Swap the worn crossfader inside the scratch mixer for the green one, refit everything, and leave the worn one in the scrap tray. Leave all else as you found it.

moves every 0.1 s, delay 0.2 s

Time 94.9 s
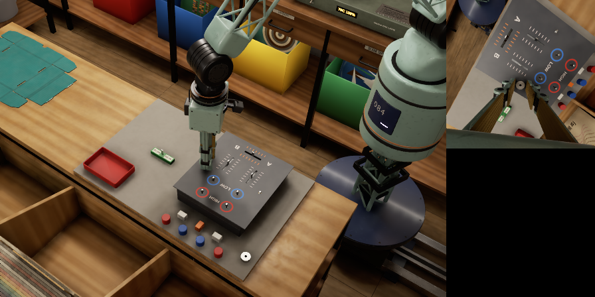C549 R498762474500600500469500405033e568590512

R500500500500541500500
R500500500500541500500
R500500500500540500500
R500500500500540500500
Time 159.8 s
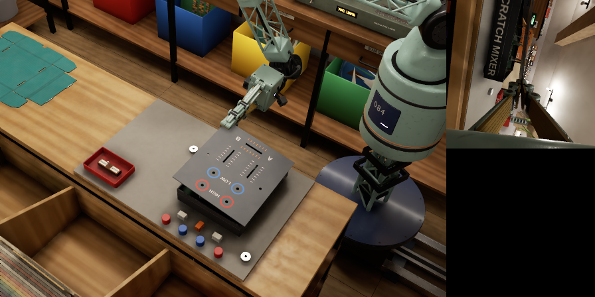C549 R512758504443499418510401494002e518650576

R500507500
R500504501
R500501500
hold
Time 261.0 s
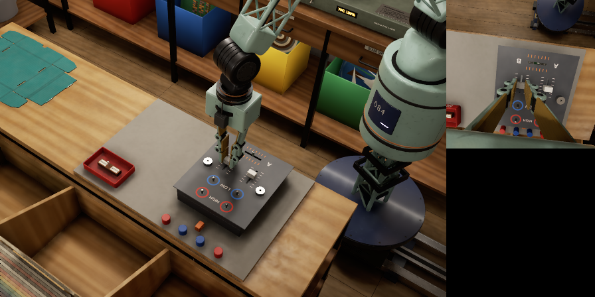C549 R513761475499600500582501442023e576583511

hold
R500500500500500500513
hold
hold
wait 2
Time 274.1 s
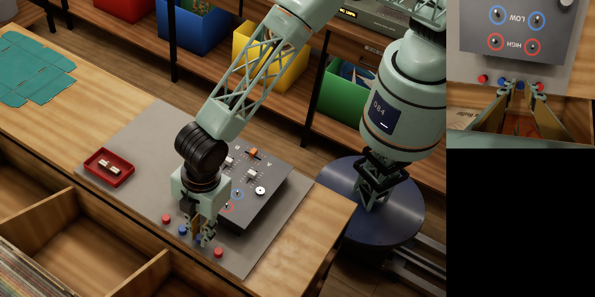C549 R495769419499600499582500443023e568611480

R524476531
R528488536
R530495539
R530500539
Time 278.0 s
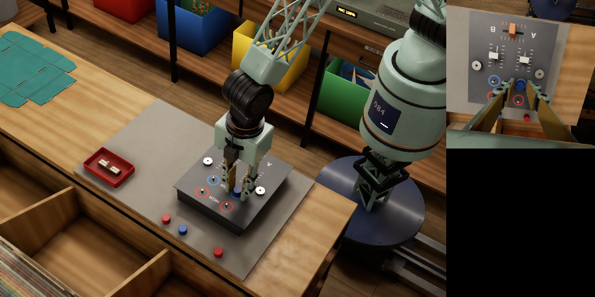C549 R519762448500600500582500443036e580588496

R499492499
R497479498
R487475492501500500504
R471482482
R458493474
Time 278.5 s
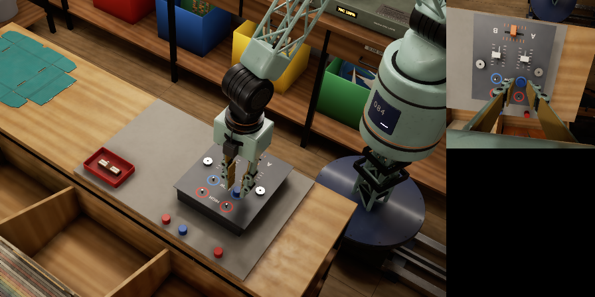C549 R515754446499600500582501443039e582586498

R454498472
R454503471
R454508471499500501500
R459517475
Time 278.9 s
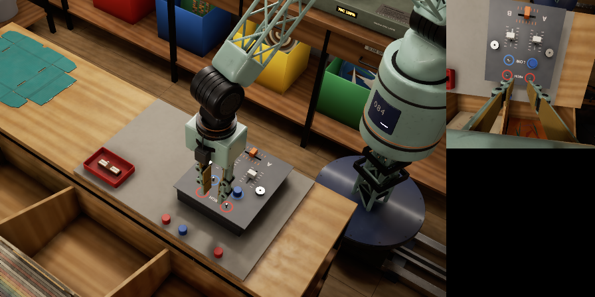C549 R498752436501600501582500443040e573597492

R466531479
R477538486
R489535493
R497523498
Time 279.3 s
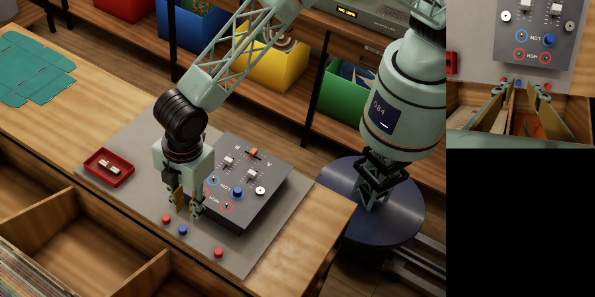C549 R483763427502600502582499443040e562615485

R499511499
hold
hold
hold
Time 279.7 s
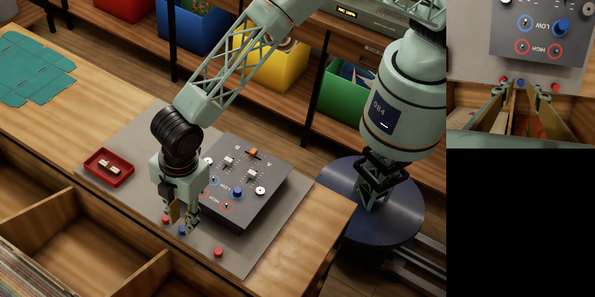C549 R482769427500600500582500443040e560617484

R500508500
R500515500
R499519499
R500515500
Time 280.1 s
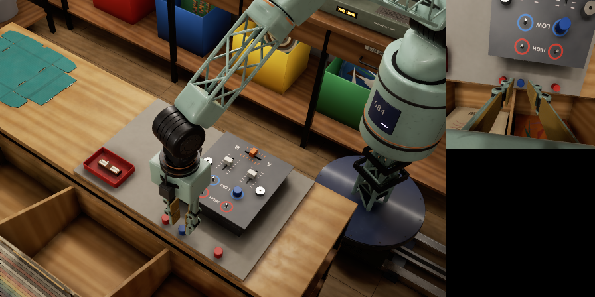C549 R482773427500600500582500443040e560619484

R500508500
hold
hold
R500500500500500500460
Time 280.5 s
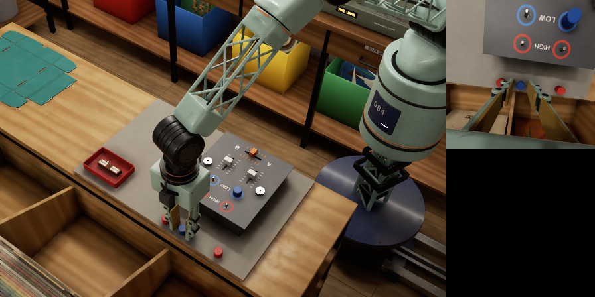C549 R482777427500600500582500443040e558621483

hold
hold
hold
hold
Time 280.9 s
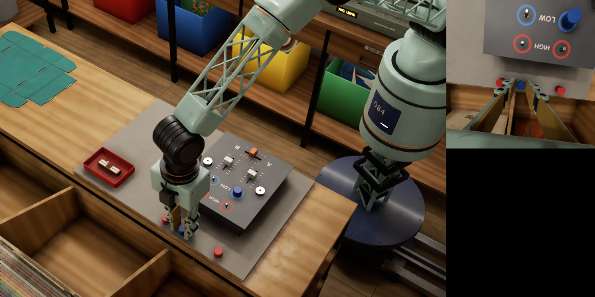C549 R482777427500600500582500443024e558621483

hold
R500493500
R500481500
R503468504
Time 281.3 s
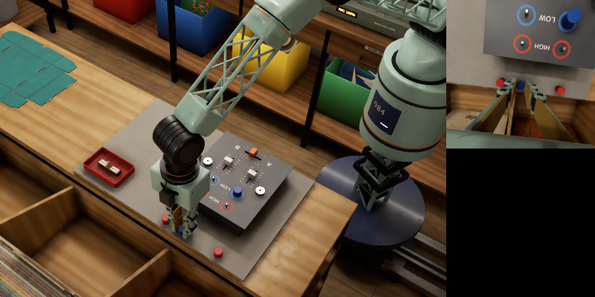C549 R482775427500600500582500443023e559620483

R506461511
R511462520
R518470530
R522483537
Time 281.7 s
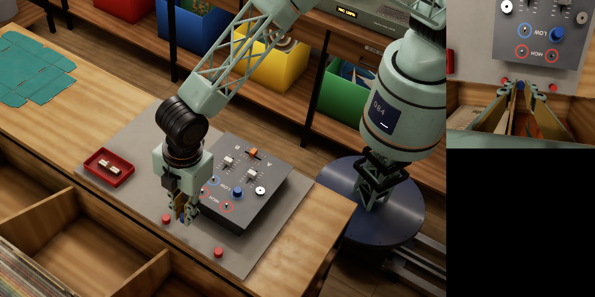C549 R485761431499600499582501443023e564608489

R524493542
R524498543
R524500542
R521502536
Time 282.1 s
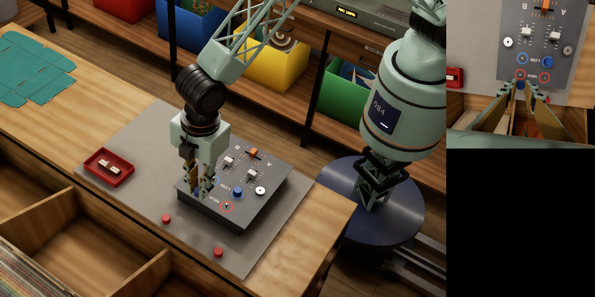C549 R497756450498600499582501443023e571594499

R515506526
R508506515
R503504506
hold
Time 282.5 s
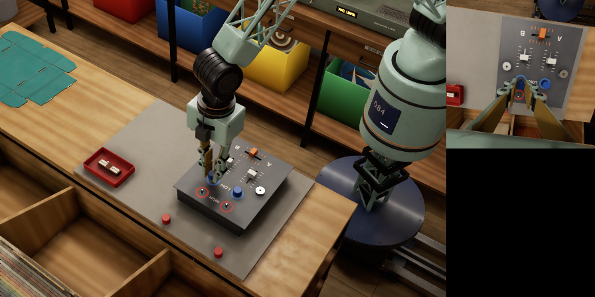C549 R502757459499600499582500443023e573589505

hold
hold
hold
hold
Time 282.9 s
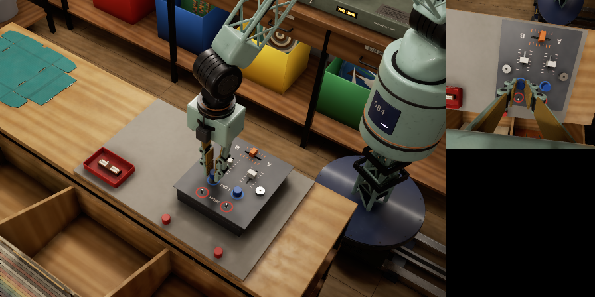C549 R502758460500600500582500443023e573589504

R500504500
R500508500
R500507500
hold
R500500500
hold
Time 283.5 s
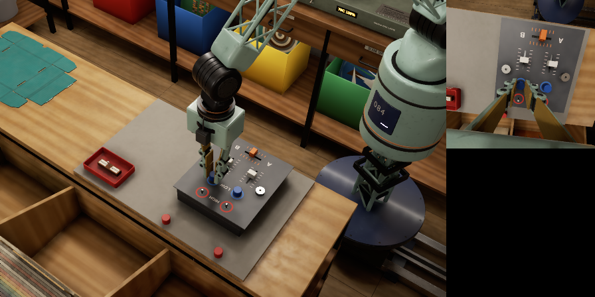C549 R502760460500600500582500443023e572591504

R500501500
R500505500
R500510500
R500512500
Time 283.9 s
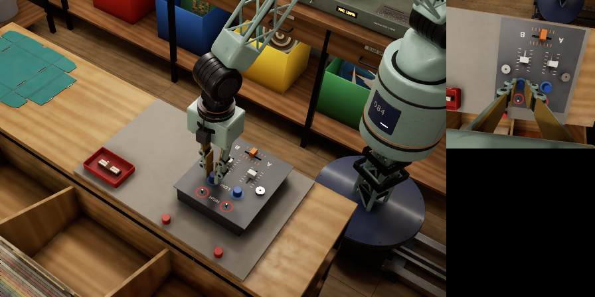C549 R502761460500600500582500443023e572591503

R500511500
R500512500
R500511500
R500506500
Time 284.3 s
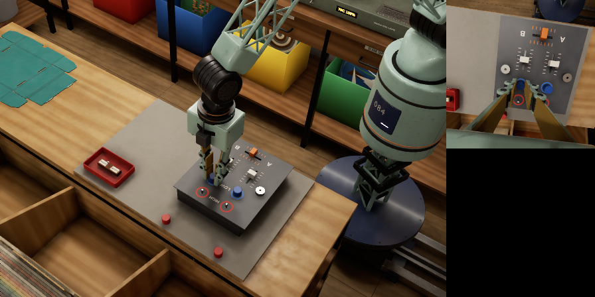C549 R502762460500600500582500443023e571592503

R500501500
R500500500
hold
hold
R500500500500500500513
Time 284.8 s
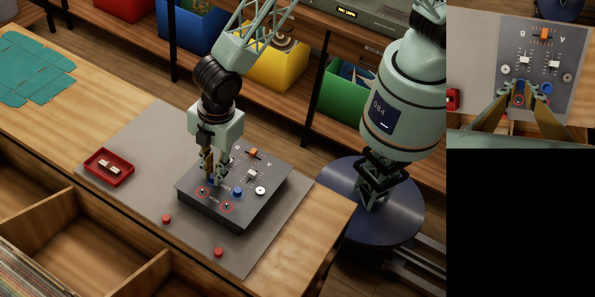C549 R502762460500600500582500443023e571592503

hold
hold
hold
hold
hold
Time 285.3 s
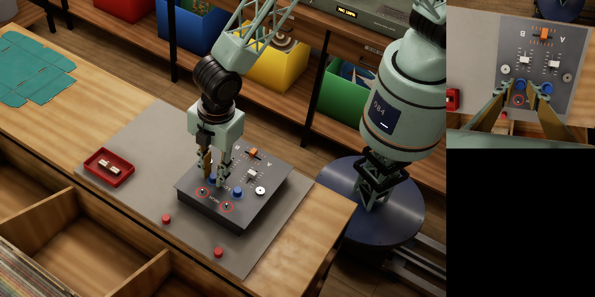C549 R502762460500600500582500443036e571592503

R499492500
R498480498
R489475491500500500504
R475482479
R463492470
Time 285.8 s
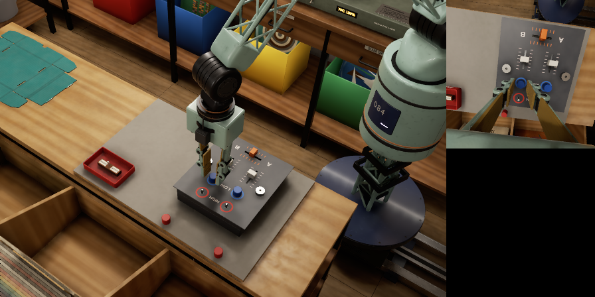C549 R502756459500600500582500443036e573589504

R460498467
R459503466
R459508466
R464518470
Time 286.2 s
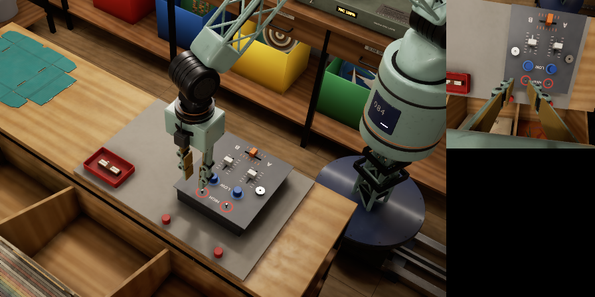C549 R486752447501600501582500443040e565601498

R471531476
R481537484
R490534492
R497522497
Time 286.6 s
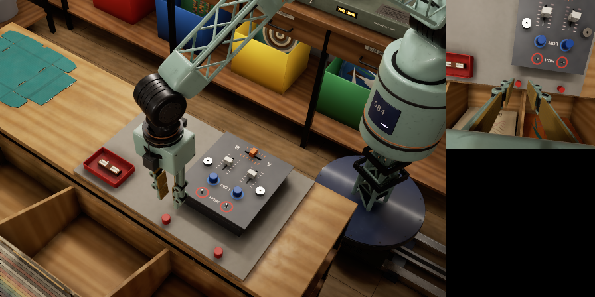C549 R472761436502600502582499443040e555619490

R499510499
hold
hold
R500501500
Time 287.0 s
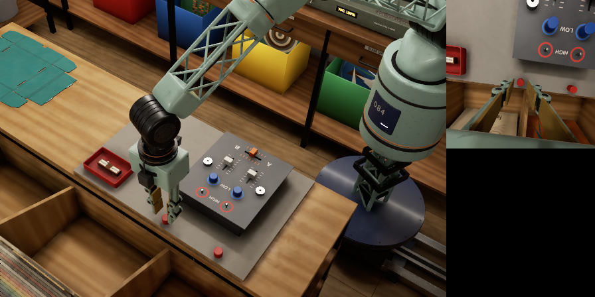C549 R471769435501600501582500443040e554621489

hold
R500502500
R500508500
R501515501
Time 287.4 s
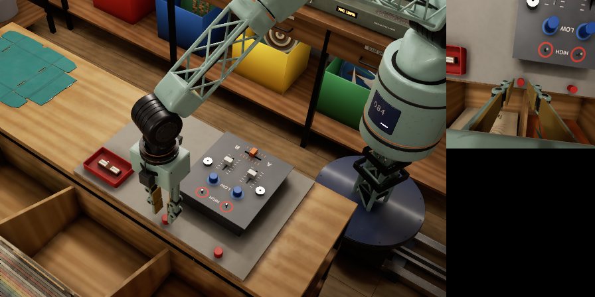C549 R471769435500600500582500443040e554621489

R501518501
R500515500
R499508500
hold
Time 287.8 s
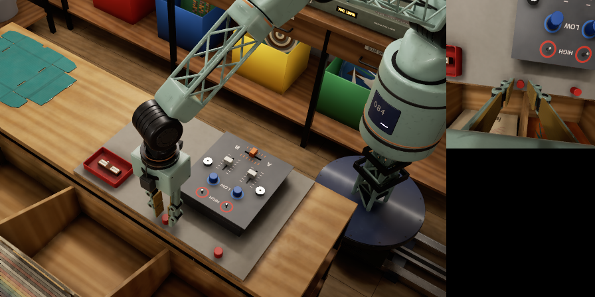C549 R471775435500600500582500443040e552625488

R500499500
R500500500500500500460
hold
hold
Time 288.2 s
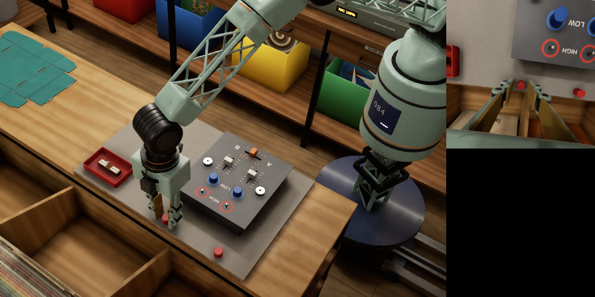C549 R471777435500600500582500443040e552625488

hold
hold
hold
R500493500
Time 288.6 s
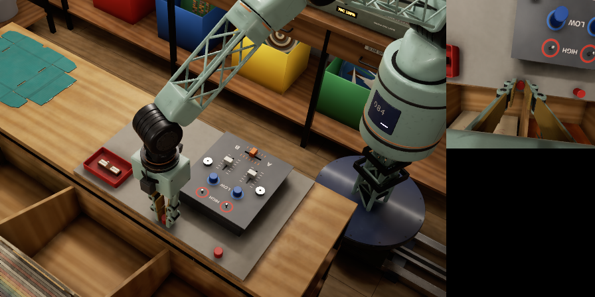C549 R471777435500600500582500443023e552625488

R500481500
R503467502
R508459504
R518460510
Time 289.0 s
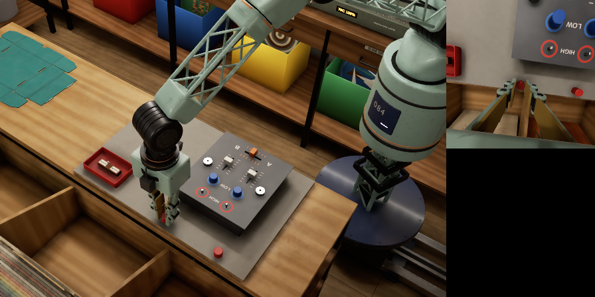C549 R471771435500600500582500443023e554620490

R530471518
R538484523
R541493526
R536501523501500498500
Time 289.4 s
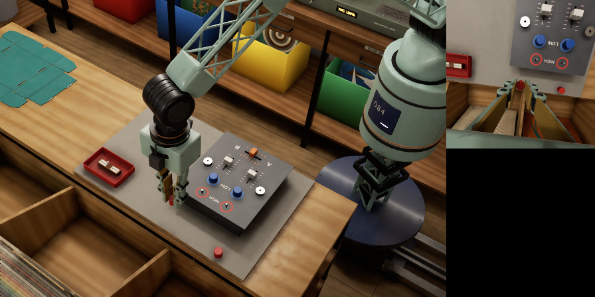C549 R480757440498600499582501443023e564603496

R526506516
R515507509
hold
hold
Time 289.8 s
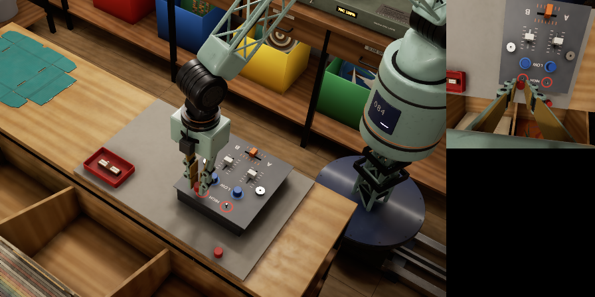C549 R495757449499600499582501443023e570595499

R500501500
hold
hold
hold
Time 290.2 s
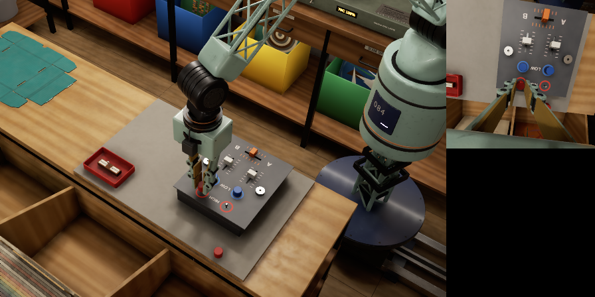C549 R495758449500600500582500443023e569596499

R500502500
R500507501
R500508501
R500504500
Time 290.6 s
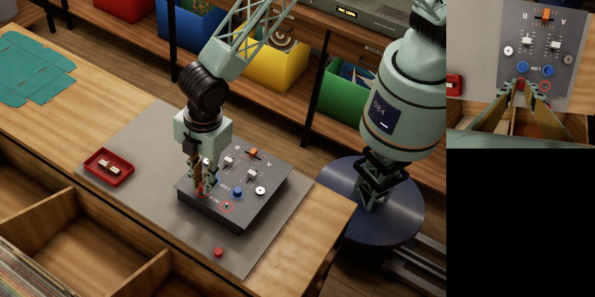C549 R495759449500600500582500443023e569597498

hold
R500500500
hold
R500503500
R500508500
R500511500
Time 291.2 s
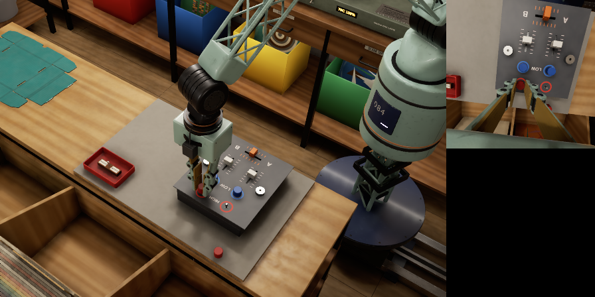C549 R495760449500600500582500443023e568597498

R500511500
R500512500
hold
R500509500
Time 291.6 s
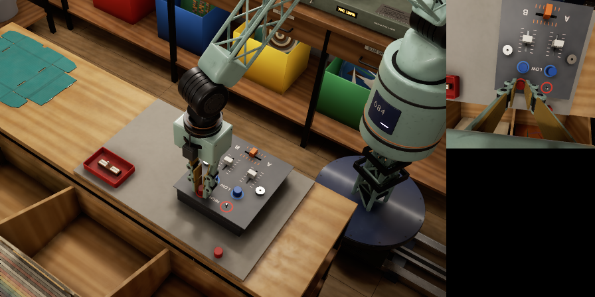C549 R495762449500600500582500443023e568598498

R500503501
R500500501
hold
hold
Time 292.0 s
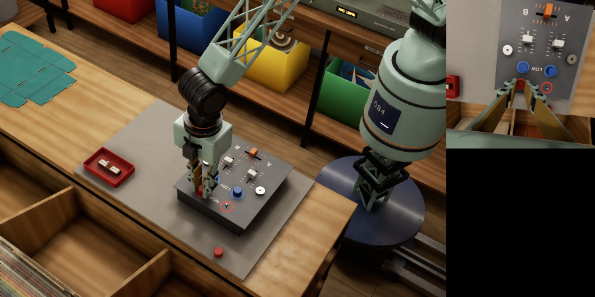C549 R495762449500600500582500443023e568598498

R500500500
hold
hold
hold
R500500500500500500513
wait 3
